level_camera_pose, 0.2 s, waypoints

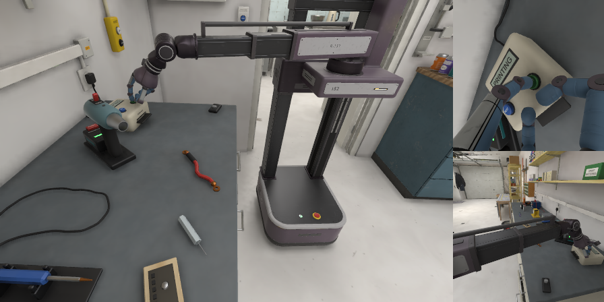R -358 346 809, -63 77 6, 77 64 -6, 10, tips 0 -2 147, 17 10 108, -16 9 108. Camera 434, 1 59 81, 100 -2 0
R411586452437577506577564494010t500500500i500500500m500500500

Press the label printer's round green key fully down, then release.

R410587452438578506578562493010t500502499
